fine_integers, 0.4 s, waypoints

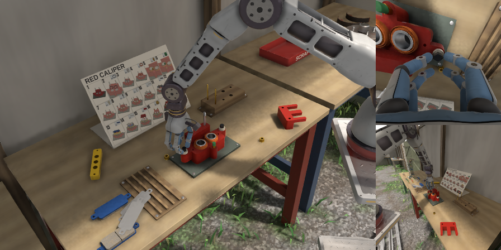R 812 -88 906, 0 -1 -100, 45 89 -1, 21, tips 18 -19 147, 18 19 147, -18 17 146, -18 -17 146. Base. Camera 626 873 1752, 12 -78 -61, -99 -12 -5
81188,-8810,90595,7220,30529,-170,2131,1843,-1881,14700,1842,1850,14703,-1842,1666,14624,-1842,-1651,14640,0,0,0

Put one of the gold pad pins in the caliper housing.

81188,-8810,92195,7207,30479,4,2083,1843,-1770,14647,1842,1758,14650,-1842,1818,14621,-1842,-1727,14658,2,0,-7
